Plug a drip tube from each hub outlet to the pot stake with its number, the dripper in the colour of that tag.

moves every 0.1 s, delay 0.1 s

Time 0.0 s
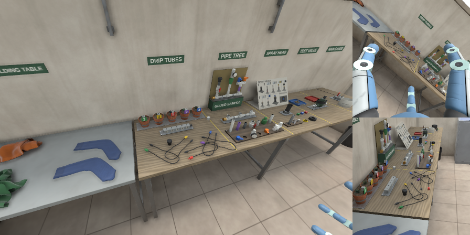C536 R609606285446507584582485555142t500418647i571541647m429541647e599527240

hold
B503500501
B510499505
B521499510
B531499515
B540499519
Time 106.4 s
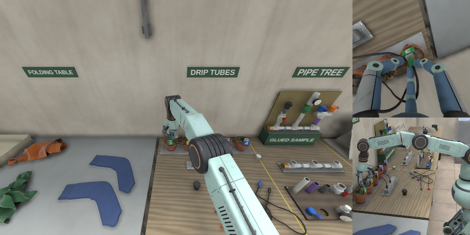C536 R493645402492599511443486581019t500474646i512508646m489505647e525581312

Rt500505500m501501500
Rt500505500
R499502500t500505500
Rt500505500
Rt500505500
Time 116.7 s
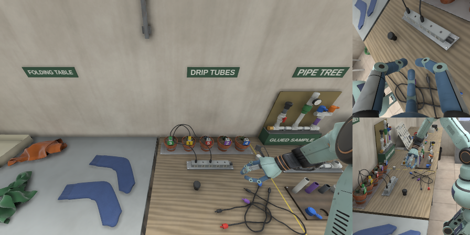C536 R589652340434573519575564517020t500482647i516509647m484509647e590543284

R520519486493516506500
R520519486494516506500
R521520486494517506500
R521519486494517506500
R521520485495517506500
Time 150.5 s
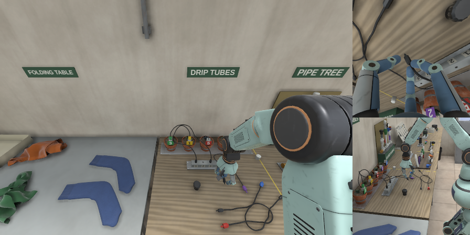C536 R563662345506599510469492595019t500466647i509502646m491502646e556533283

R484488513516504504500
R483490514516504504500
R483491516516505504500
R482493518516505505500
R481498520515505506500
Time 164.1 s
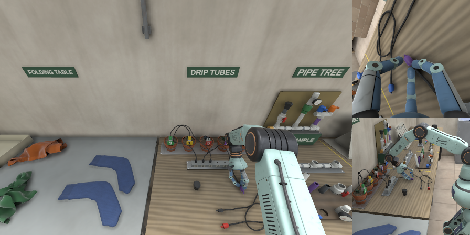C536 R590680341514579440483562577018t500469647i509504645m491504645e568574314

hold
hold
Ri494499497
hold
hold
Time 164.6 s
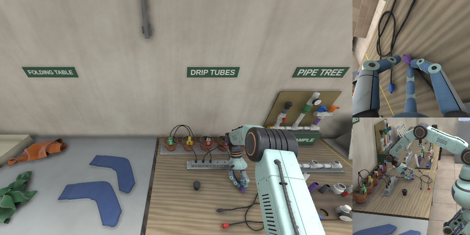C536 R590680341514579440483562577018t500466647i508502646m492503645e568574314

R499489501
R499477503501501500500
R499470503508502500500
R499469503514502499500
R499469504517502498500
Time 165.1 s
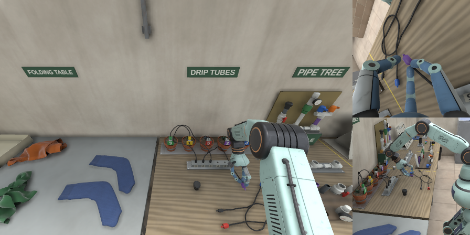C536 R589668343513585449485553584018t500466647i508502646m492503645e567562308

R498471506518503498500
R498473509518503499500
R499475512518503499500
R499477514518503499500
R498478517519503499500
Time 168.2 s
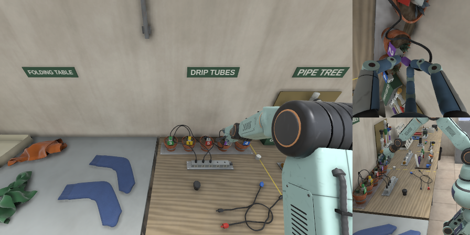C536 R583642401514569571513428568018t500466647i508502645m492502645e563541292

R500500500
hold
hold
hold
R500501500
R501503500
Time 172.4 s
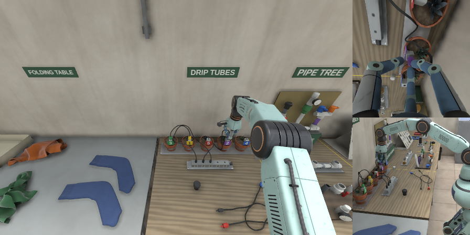C536 R587644402505599514534485593014t500474647i508504647m490505645e568565310

Rt500505500
Rt500505500
Rt500505500
Rt500505500
Rt500505500
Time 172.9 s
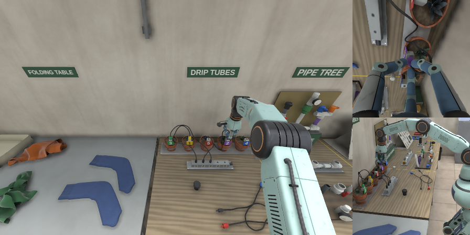C536 R587644402505599514534485593011t500483647i509504647m488506646e568565310

Rt500505500
Rt500505500
Rt500505500
Rt500505500
Rt500501499i498500499
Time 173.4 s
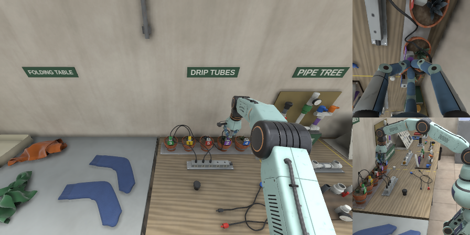C536 R587644402505599514534485593006t500490647i509504647m488506646e568565310

Rt500505497i491496496m507496497
Rt500506497m508496497
hold
Ri491496496
hold
hold
R501503500
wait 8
R501504500
R501505501
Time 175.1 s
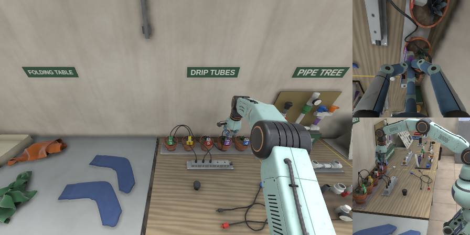C536 R587644402505599514534485593003t500493646i508504647m489505646e567565310

R501506502
R500507501
R499508500
R499509498
R500510496
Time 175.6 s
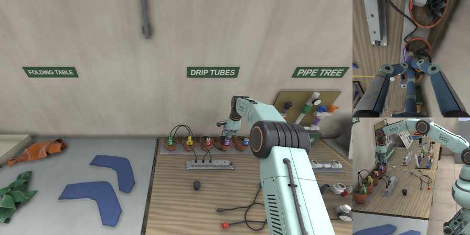C536 R586645402505599514534485593002t500493646i508504647m489506646e567565310

R502511496
R504511497
R504512500
R504510501
R503511502
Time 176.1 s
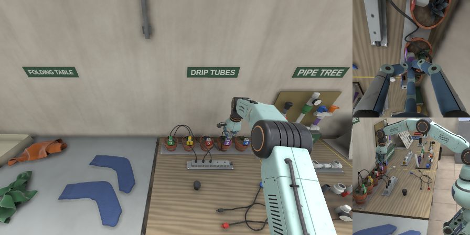C536 R587646402505599514534485593002t500493646i508504647m490506646e568565310

R502511502
R502512501
R502512499
hold
hold
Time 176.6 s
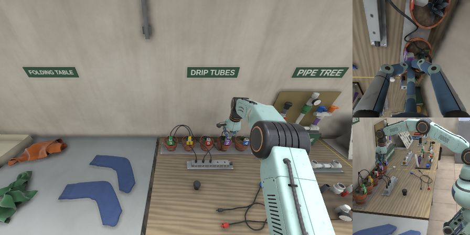C536 R586646402505599515534485593003t500493646i508504647m490505646e568565310

hold
R502511500t500500499i495498497m504499498
R502509500t500494500i502502499m499501500
R502508500t500490501i507505500m495503501
R501506500t500489501i507505500m494504501
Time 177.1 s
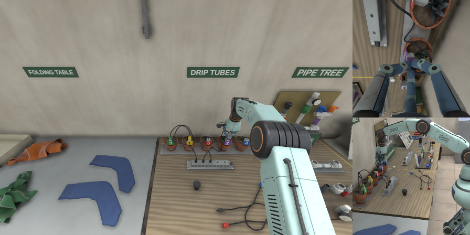C536 R586646402505599514534485593004t500492645i509504646m490505645e567565310

R500502500t500491501i507506501m495504501
R500499500t500497500i505505501m498502500
R499496500i504504501
R499491500t500501500
R499485499
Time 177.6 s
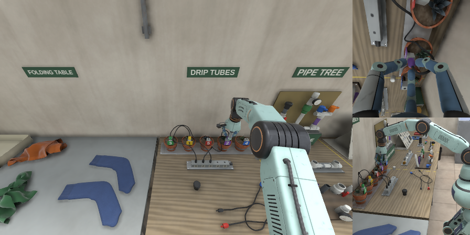C536 R586646402505599513534486593022t500481646i517510646m484509646e567565310

R500475496502502502500t500501500i501501501
R499466491503504505500
R497466478501506508500
R493473466498507509500i498499500
R490487457495507510500i498498499
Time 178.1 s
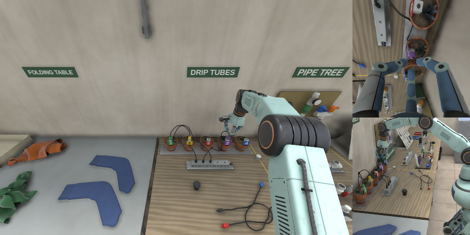C536 R585631395498599516542487590023t500482646i518511647m484509646e568551300

R488500452493507511500i498498499
R487508451491508511500
R487510450490508511500
R487511450490509511500
R487511450490509511500
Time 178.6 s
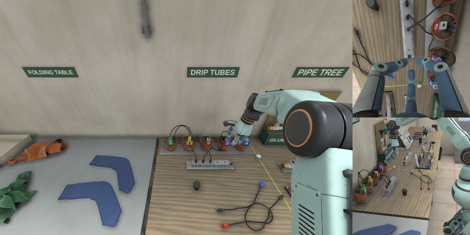C536 R578632371482598505554505584021t500482646i516509646m484509646e568540290

R487513450490510511500
R488515452490511510500
R491519456489511510500
R494523460489511510500
R496527465489512510500
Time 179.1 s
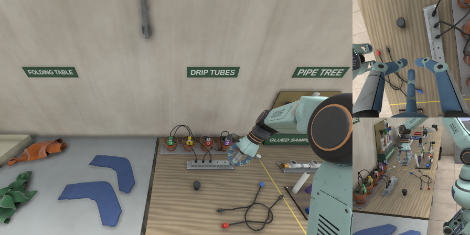C536 R571639345463593494566530569021t500482646i516509646m484509646e569533281

R497529469489512509500
R499530472489512509500
R500531473489512509500
R501531475489512508500
R501529476489512507500
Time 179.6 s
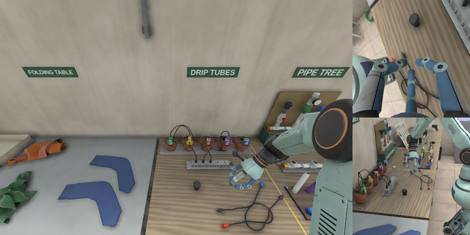C536 R569656327443581487571556542021t500482646i516509646m484509646e578540287

R500529476489512508500
R500528477490512507500
R501521483492510505500
R500514488495507504500
R500508493497504502500
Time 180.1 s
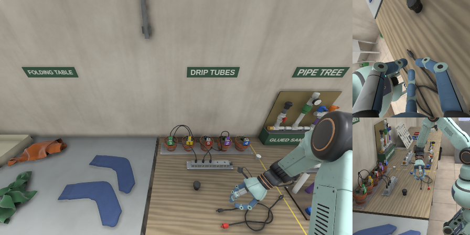C536 R569670316431571487569570516021t500482646i516509646m484509646e588549292

R500504497
hold
R500500500500500500500
hold
hold
R489507498500504500500
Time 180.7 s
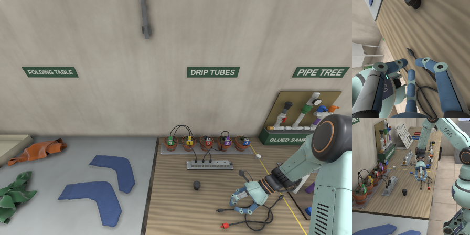C536 R569671314430570487569572513021t500482646i516509646m484509646e588550292

R479514496500507500500
R480516495500507500500
R486516497500505500500
R493514499
R497512500
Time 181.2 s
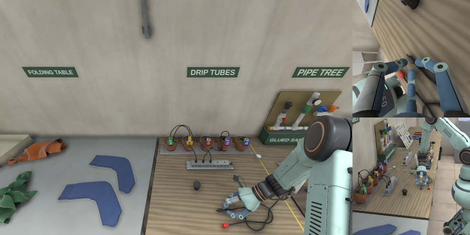C536 R561679313428570494569572506021t500482646i516509646m484509646e587553296

R499507500
hold
R500501500
hold
Rm500500501
hold
Ri499501501
hold
Rt500487500i492496500m508496500
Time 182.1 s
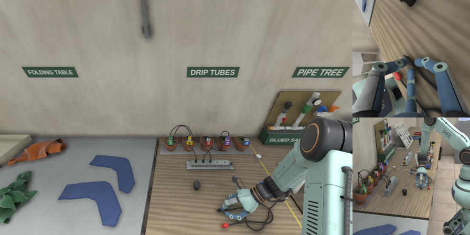C536 R561681313429570494569572506019t500482646i515508647m485508647e588555296

Rt500485500i490495498m511495497
Rt500487500i489495497
Ri489494495
Ri493497496
Ri494498497
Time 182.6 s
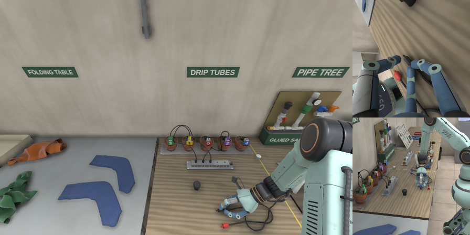C536 R561681313429570494569572506018t500466646i507503645m491503645e588555296

Ri495498497
hold
hold
hold
R496490504
R493481507
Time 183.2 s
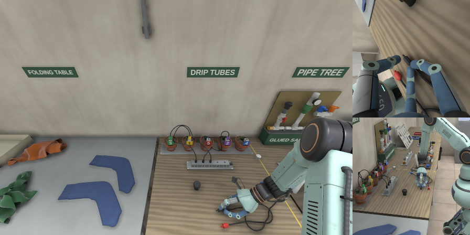C536 R561681313429570494569572506018t500466646i507503645m491503645e587554296

R494481508503496495500
R497486508507491490500
R498490508509489488500
R499491509509489488500
R501492510509489488500
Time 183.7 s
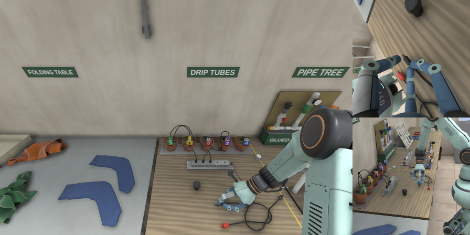C536 R559673318440580493577560522018t500466646i507503645m491503645e577543290

R501493511509489487500
R502494512509490487500
R502494512510490488500
R503494512510490488500
R503494513510490488500
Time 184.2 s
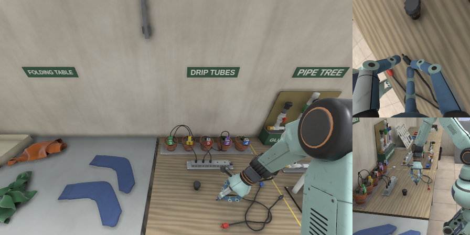C536 R560670323459591498582537544018t500466646i507503645m491503645e569537285

R503495513510490488500
R504495513510490488500
R504495513510490488500
R505495514511489488500
R505496515511490488500
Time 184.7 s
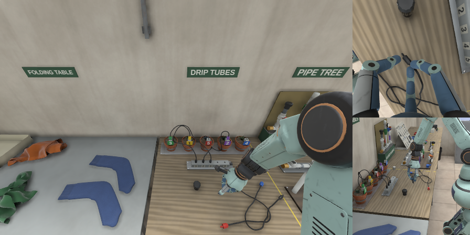C536 R563667332482598512575506566018t500466646i507502645m491503645e562531280

R505496515511490488500
R505496515511490488500
R505496516511490488500
R506496517511490489500
R506496517512490489500
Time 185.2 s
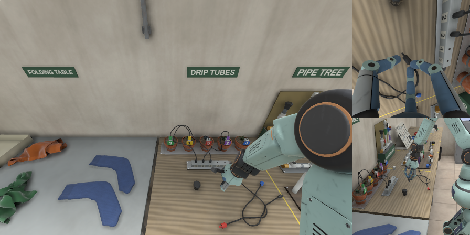C536 R566665340499596528561479576018t500466646i507502645m491503645e559530278

R507497517512490489500
R507497518512490489500
R507496519513490490500
R507497519513490490500
R508498520513490490500
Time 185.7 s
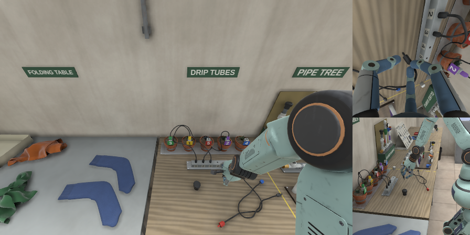C536 R570662351511585552537448577018t500466646i507502645m491503645e558532281

R509498521513491490500
R509500521514491491500
R509501521514491492500
R508502518510493494500
R505502514505496497500
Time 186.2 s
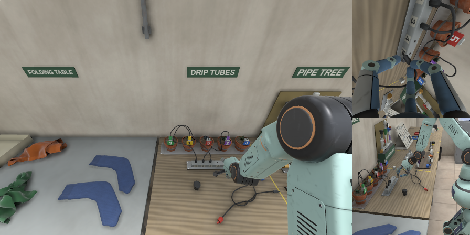C536 R575662363513568572514427566018t500466646i507502645m491503645e561538289

R503502508
hold
hold
R500500500
hold
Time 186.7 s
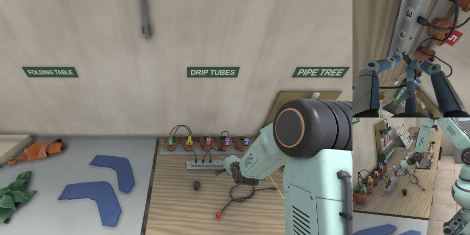C536 R576662366512566574511425565018t500466646i507502645m491503645e562539290

hold
hold
hold
hold
hold
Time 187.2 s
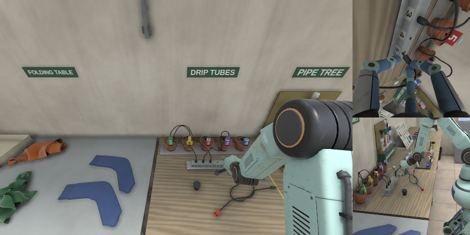C536 R576662366512566574511425565018t500466646i507502645m491503645e562539290

hold
R502502505
R505503511
R506504513
R505505512
